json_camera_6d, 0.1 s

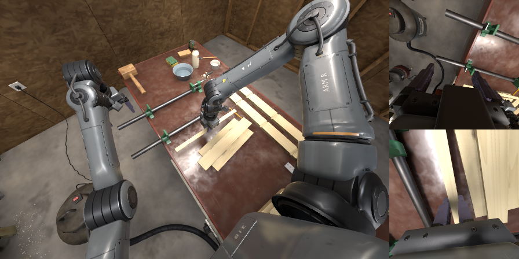R 75 -7 736, 0 47 88, 59 71 -38, 21. L -315 -58 552, 0 47 88, 74 -60 32, 94. Base. Camera 726, 0 -47 -88
{"right": {"position": [0.075, -0.007, 0.736], "rotation": [0.804, -0.524, 0.280, 0.594, 0.707, -0.383], "gripper": 0.021}, "left": {"position": [-0.315, -0.058, 0.552], "rotation": [-0.678, -0.650, 0.344, 0.735, -0.599, 0.316], "gripper": 0.094}, "base": [0.000, 0.000, 0.000]}

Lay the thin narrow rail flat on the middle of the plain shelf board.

{"right": {"position": [0.113, 0.009, 0.726], "rotation": [0.764, -0.570, 0.304, 0.646, 0.671, -0.364], "gripper": 0.001}, "left": {"position": [-0.314, -0.058, 0.552], "rotation": [-0.677, -0.650, 0.344, 0.736, -0.599, 0.316], "gripper": 0.094}, "base": [0.000, 0.000, 0.000]}
